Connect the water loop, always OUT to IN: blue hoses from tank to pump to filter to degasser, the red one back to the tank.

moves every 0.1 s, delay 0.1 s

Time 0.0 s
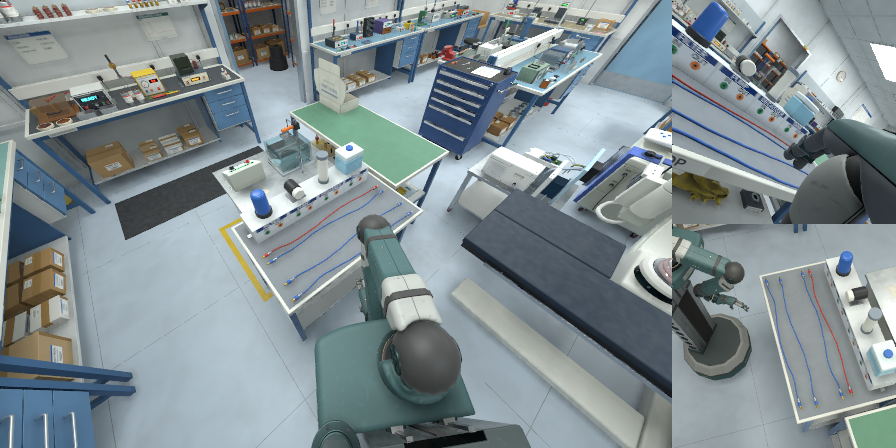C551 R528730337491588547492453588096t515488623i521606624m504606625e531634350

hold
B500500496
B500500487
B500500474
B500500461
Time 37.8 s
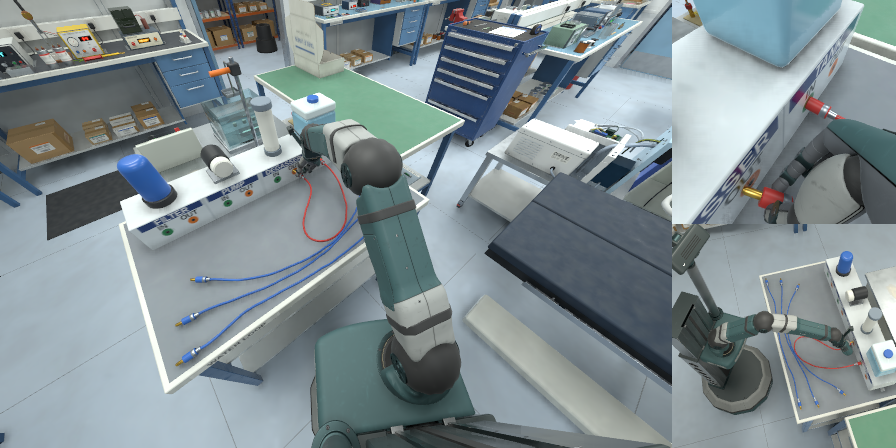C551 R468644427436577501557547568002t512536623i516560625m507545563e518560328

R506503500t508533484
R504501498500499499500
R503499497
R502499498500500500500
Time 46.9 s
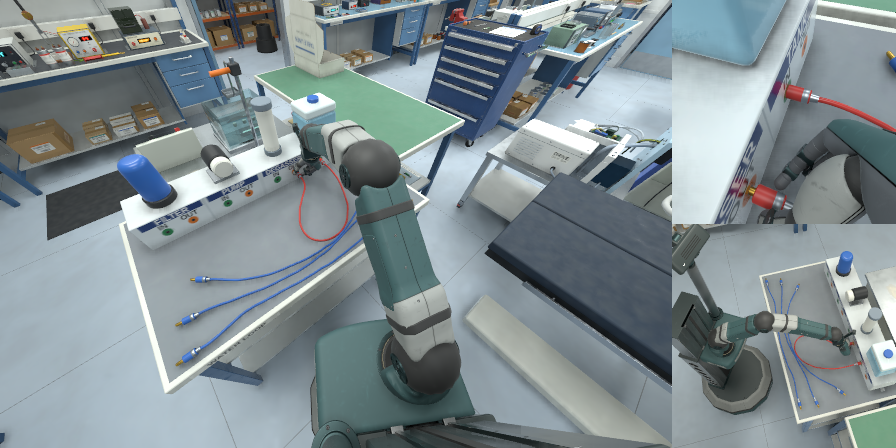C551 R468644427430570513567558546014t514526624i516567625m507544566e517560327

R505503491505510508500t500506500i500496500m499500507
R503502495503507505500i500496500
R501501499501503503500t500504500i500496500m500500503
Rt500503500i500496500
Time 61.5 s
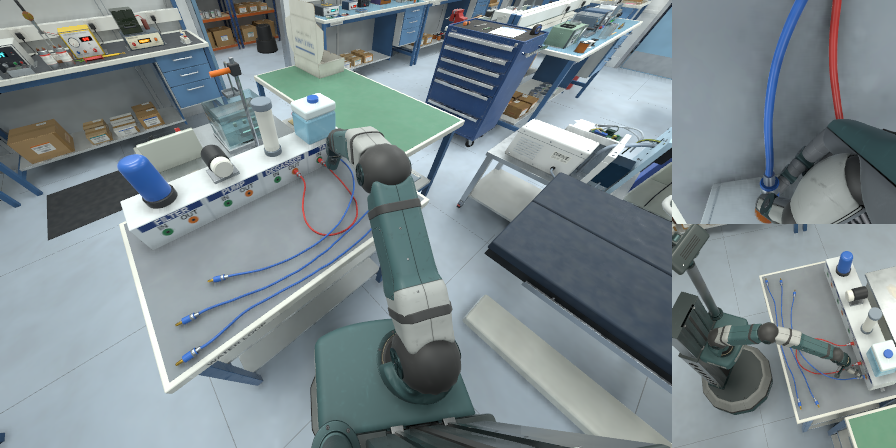C551 R503644458508529595465590475001t523537622i516561625m507545563e525568337

R500500501t493504499i501491497m500499507
R501500501501500500500t492491501i499504500
R503500499499501500500t491489501i499506500m499499509
R506501496496502500500t494489501i499507500m499500507
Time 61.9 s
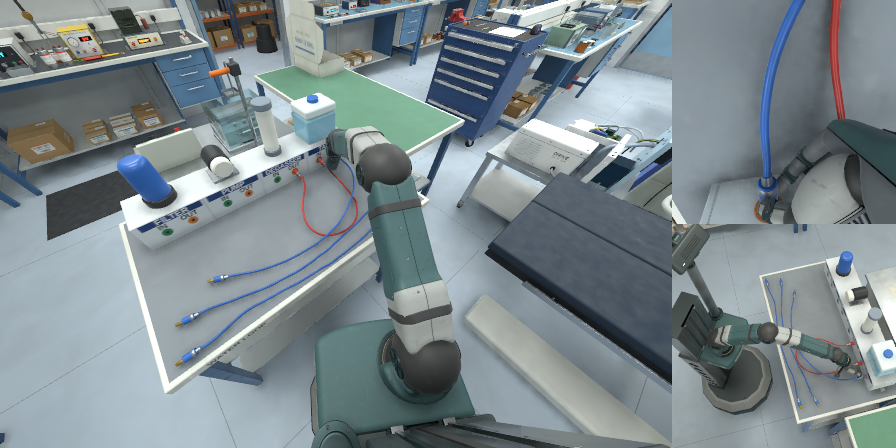C551 R503644458508529595465590475005t518533623i516563625m507543569e525568336

R510501493492504500500t498494501i499504500m499501507
R511502492489505500500t500501500i500501500m500501503
R509500494489505500500t501509499i501493499m500500499
R506499496490504499500t501506500i500497500m500500499
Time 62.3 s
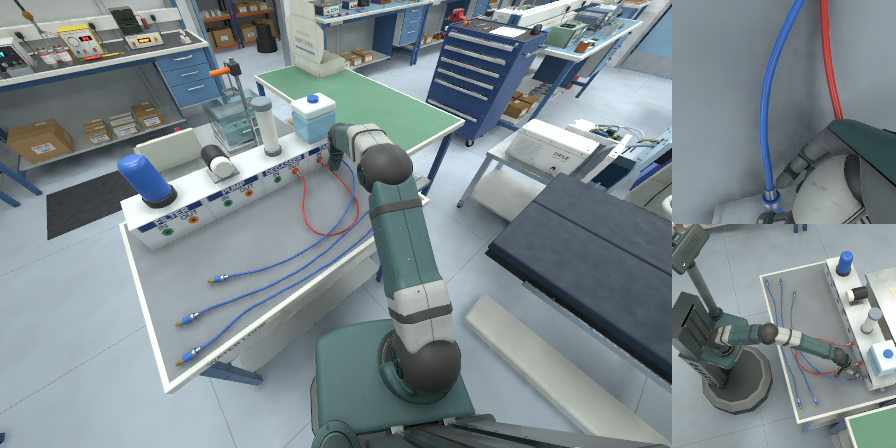C551 R506645455513542590463586465015t514526624i515568625m506544575e525568337

R503500498493502499500i500491501
R501500500496501500500t500501501i500498501
Rt500502500i500495500
Rt500503500i501493499
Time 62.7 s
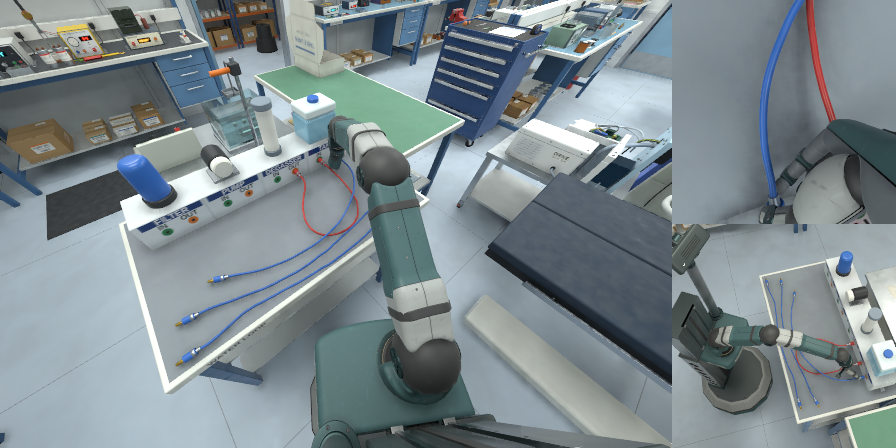C551 R507645454516550585463583459006t515532624i516561626m506544574e526571339

Rt500504500i501494500
Rt500504500i500500499
Rt499500500i500499500
Rt501509497i502488496m500500498
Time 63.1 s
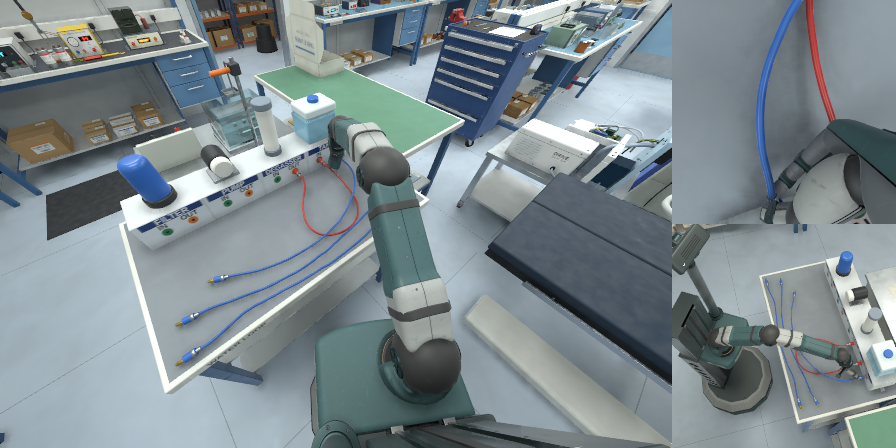C551 R508645454516550585462583459002t515535624i516559626m506544574e525571339

R500500501500500500500t502519493i504477491m500500497
Rt503527488i505471486m500500497
Rm500500497
Rm500500497
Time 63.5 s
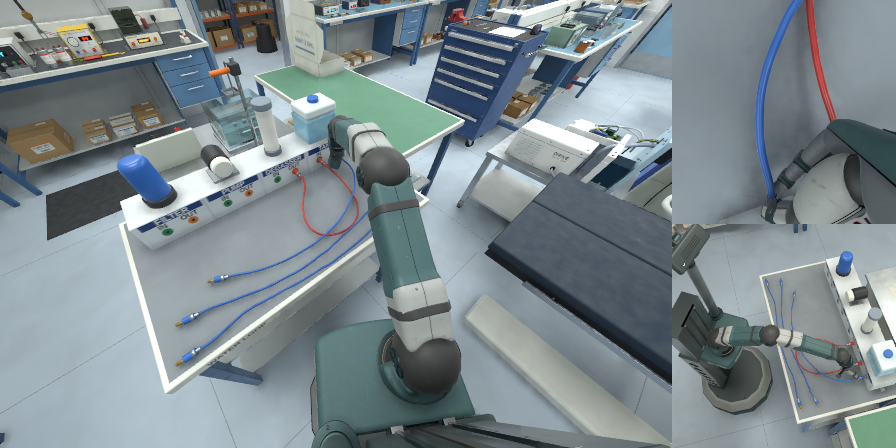C551 R507645454516550585462583459000t516536624i517555625m506544572e525572339

R499500502m500500497
R498500504t502523490i504475488m500500497
R497499507t501519493i503478491m500500497
R495497509t502522491i504476489m500500497
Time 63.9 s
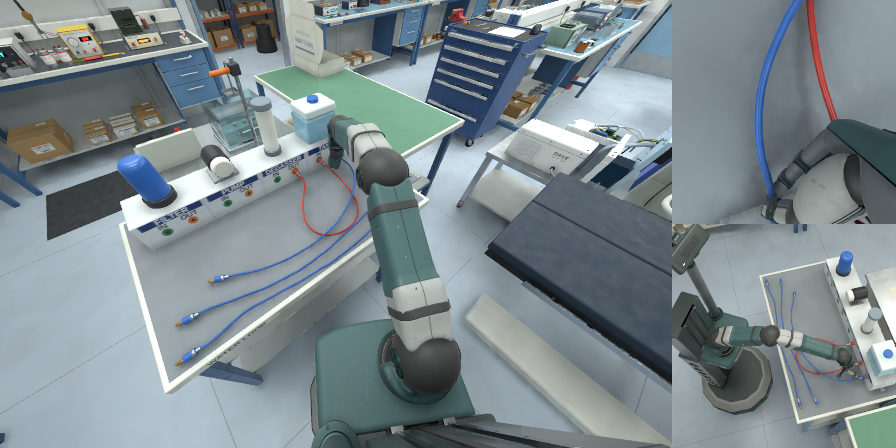C551 R507645455516550585462583459000t516537624i517556625m506544568e525572340

R494497510t502525489i505473487m500500497
R493497511t501527488i505471485m500500497
R492497511i506472486
R491497512m500501498
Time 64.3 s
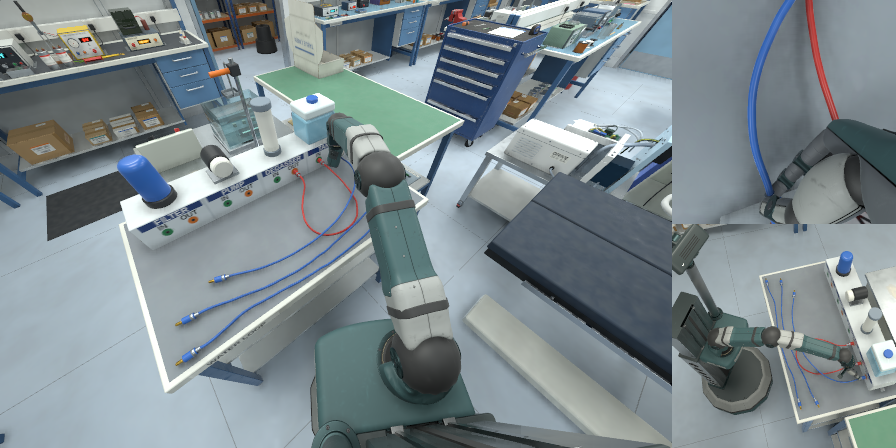C551 R506645457516551584462582457000t519538624i517556626m506544564e524575342

Ri504471485
hold
hold
R491497513
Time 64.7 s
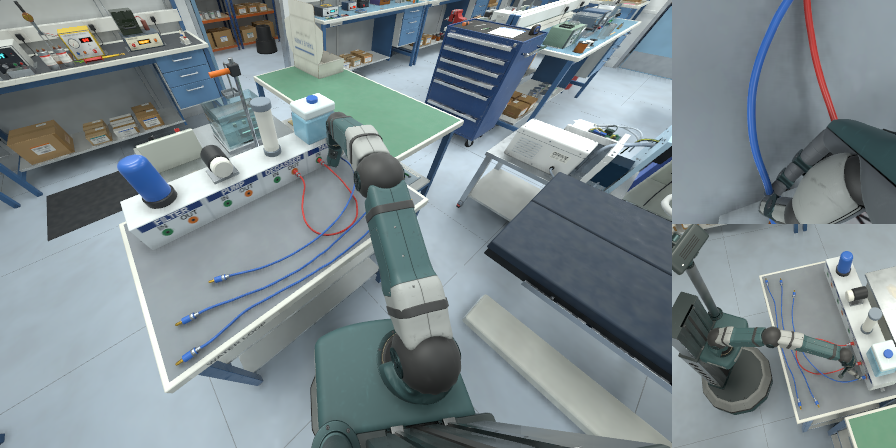C551 R506644457516552584462582457000t519538624i518556626m506545563e524576342

R490497514
R490498514
R491498514
R494497512
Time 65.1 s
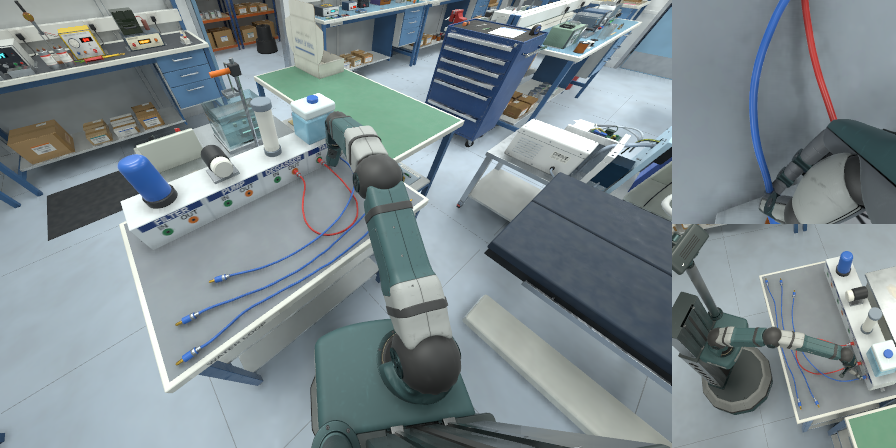C551 R505644457516552584462582457000t520539623i518557626m506545563e524578343

hold
hold
R499500506t499523489
R503502500t498516493i502476489m500499502
R503502498t497500499i500495497m500499504
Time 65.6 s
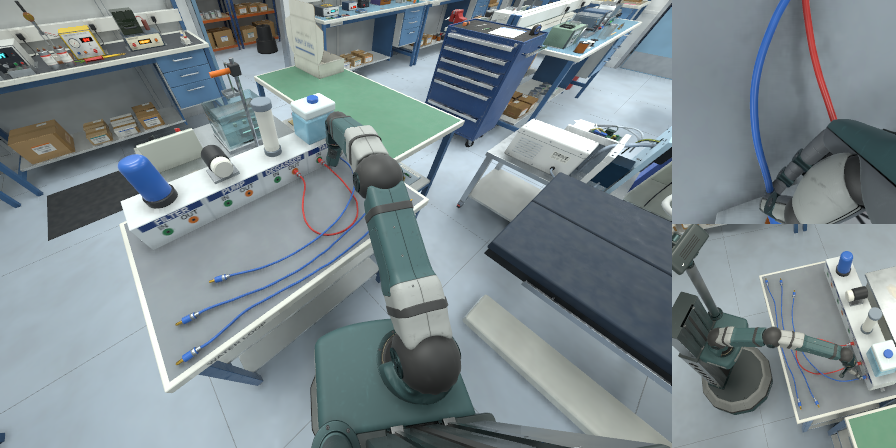C551 R506644457516551584463582457000t519539623i518558626m506545563e524576342

R503501498t497494501i499504499m500499509
R503499498t497486501i497513500m500499506
R501496495t498485501i498514500m500500503
R494488483500502502500t499490500i498510500m500500502
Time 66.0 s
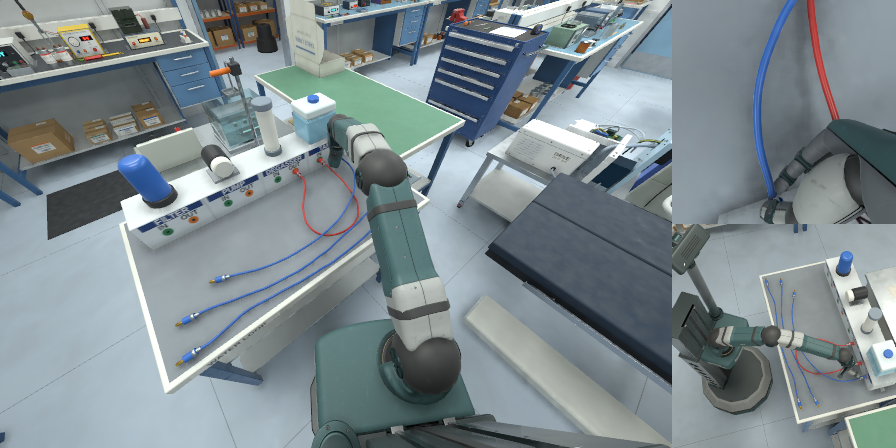C551 R507645456516550585463583459005t516533624i516561625m506543570e525573340

R486480469500504504500t500497500i500502500m500500502
R479477457500507506500t500501500
R474479451499511509500m500500502
R469483448498515512500m500500502
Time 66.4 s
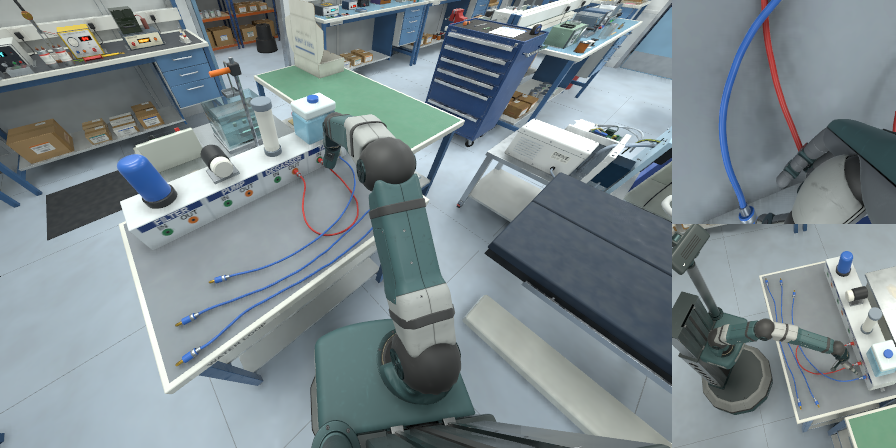C551 R502638444518550585456581462018t515524624i515570626m506543572e524560331

R467487447497518514500
R465491447497520516500
R465493448496522518500
R465495449495524519500
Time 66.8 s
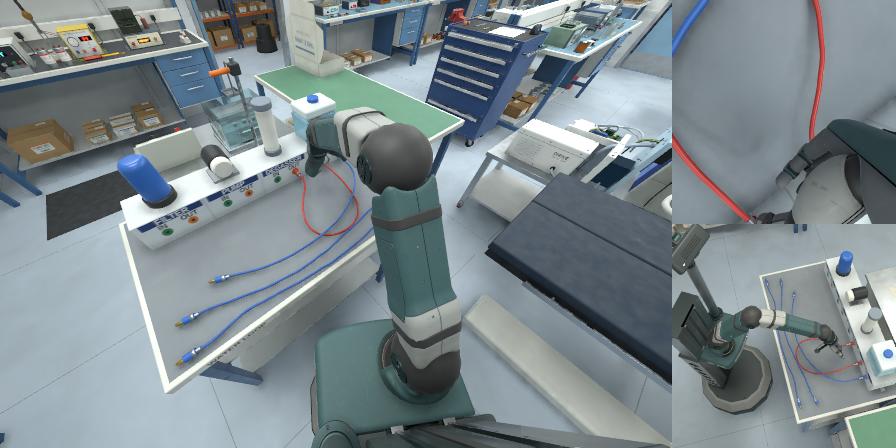C551 R489632421528557577432568474017t515524624i515570626m506543574e522547314

R466496451494524520500
R467497453493524520500
R468497454493524521500
R469498455492523521500
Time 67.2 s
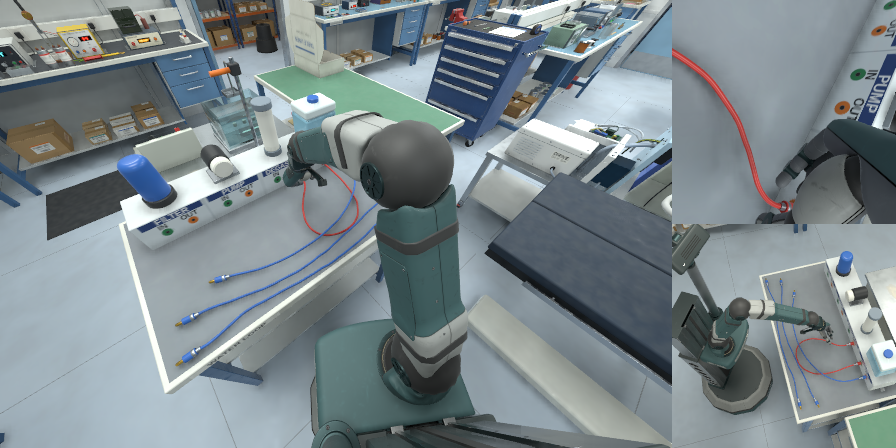C551 R475631399534572561410544499017t515524624i515569626m506543574e522539302

R471499456491522520500
R472500457490522520500
R472500458489522521500
R473500458489522521500
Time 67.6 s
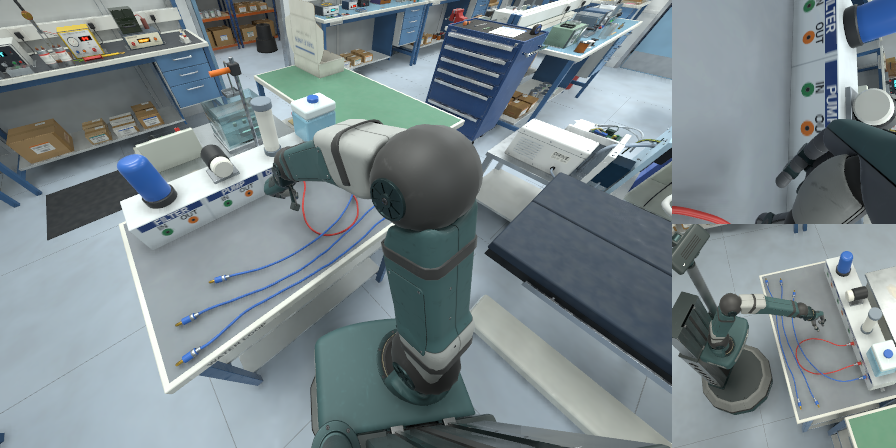C551 R463631380526588540405516527017t515524624i515569626m506543574e523535292

R474501458488521521500
R475502459487520521500
R475503459485520521500
R475504459484520520500
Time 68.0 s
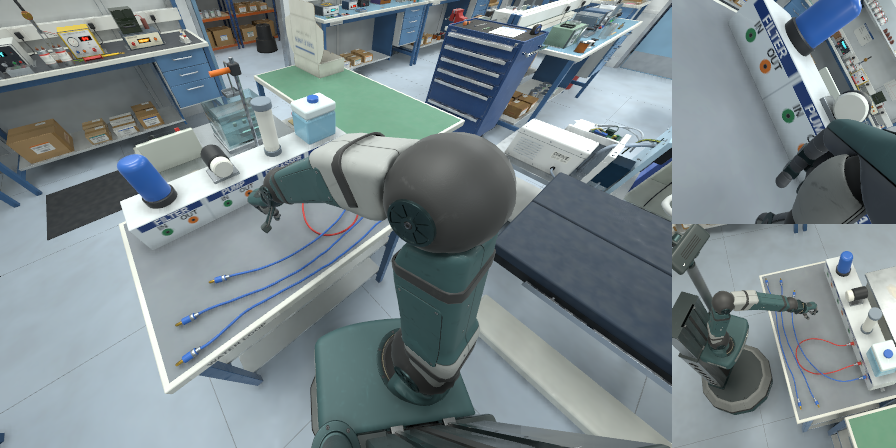C551 R451632362506598519417495555017t515524624i515569626m506543574e525533285

R474506459484519520500
R474509459483518520500
R474512459482517520500
R474517461482516519500
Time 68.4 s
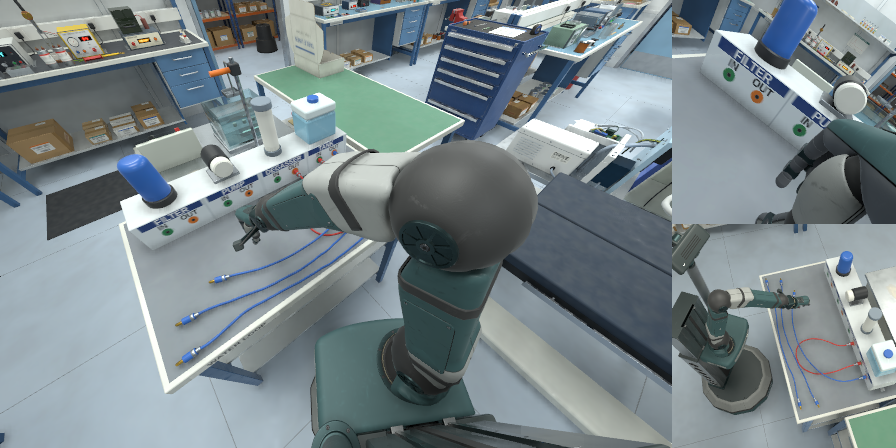C551 R440634344479598497439489578017t515524624i515569626m506543574e525532281

R476521464483513516500
R480524473487509512500
R485524482491505507500
R491515491496502503500
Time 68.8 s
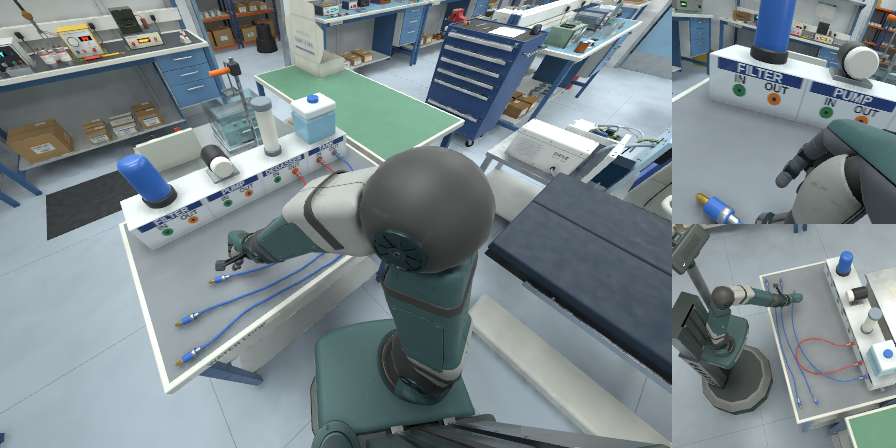C551 R429643329455587482457496590017t515524624i515569626m506543574e518534282

R497505496
R500500499500500501500
hold
hold
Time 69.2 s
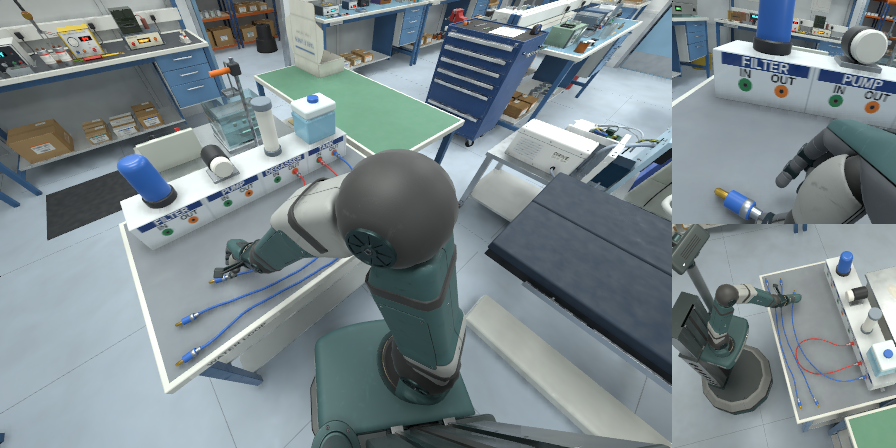C551 R426646327451585480459498591017t515524624i515569626m506543574e514536284

R494506496499499500500
R487511493
R484513493499498501500
R486512493499498501500
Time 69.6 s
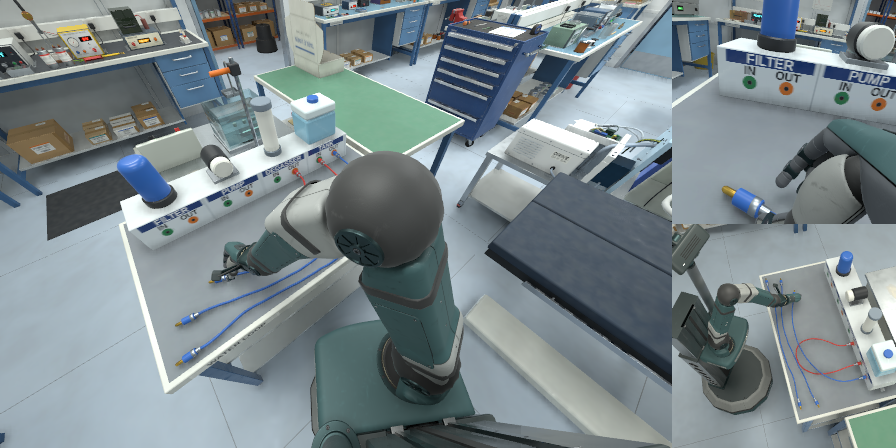C551 R424649325451585478458499591017t515524624i515569626m506543574e511537285

R490510494
R492507496t501505500i500495500
R495505498
R499502499500500500500t500505500i500494500
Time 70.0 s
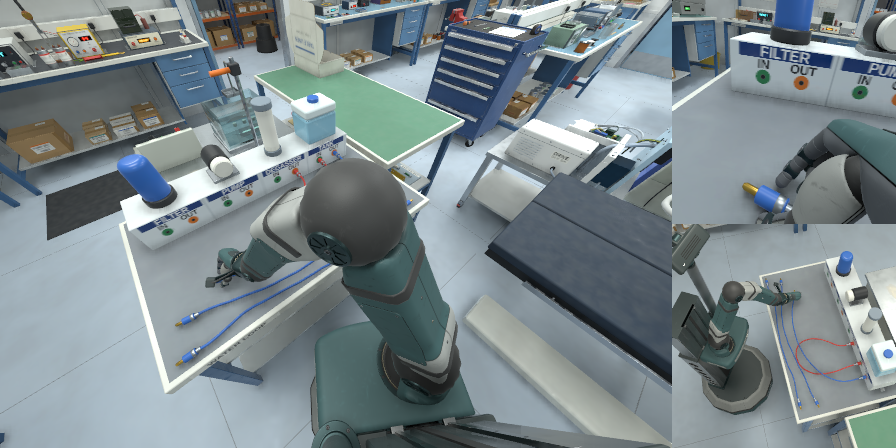C551 R419653323451584476456500590016t515525624i515569626m506543574e506540286

Rt499504500i500494500
R500501500t499504500i500494500
Rt499504500i500494500
Rt499500500i500497500
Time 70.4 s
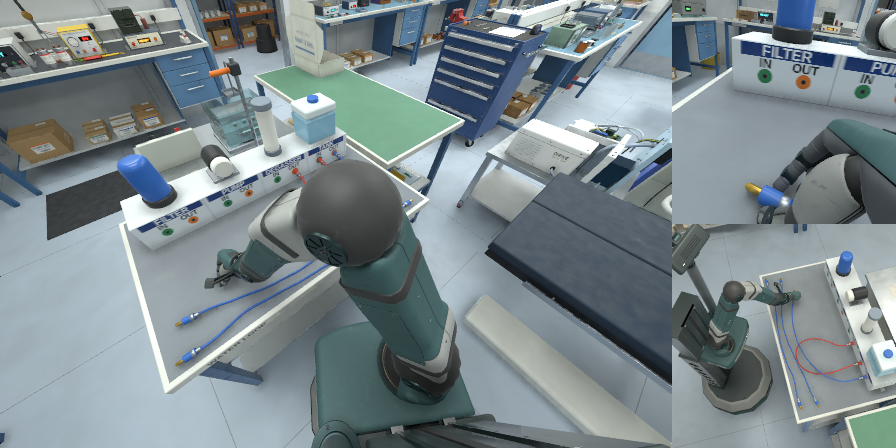C551 R418654323451584476456500590008t516530624i515562626m506543574e505540287

Rt501513496i503486495m500500499
Rt502527489i505473487m500500497
Rt504537482i507466480
Ri506467482m500500497
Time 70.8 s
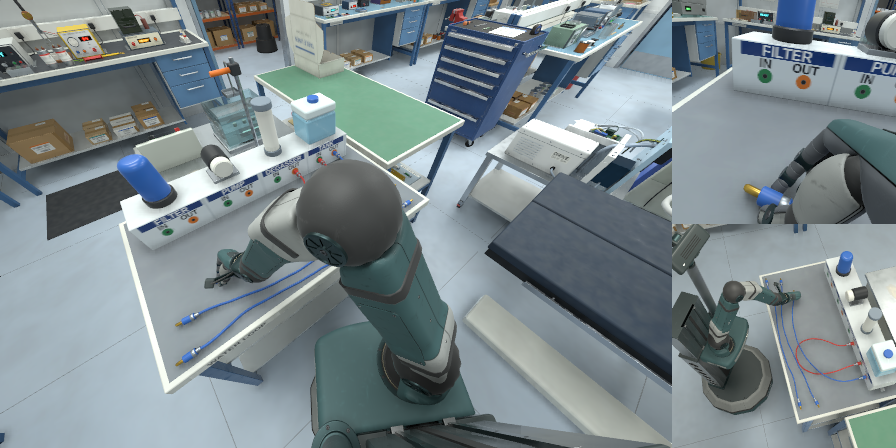C551 R418654323451584476456500590005t516531624i517558625m506543573e505540287

Ri506467482m500500497
R500501500m500500497
Ri507466481m500500497
hold
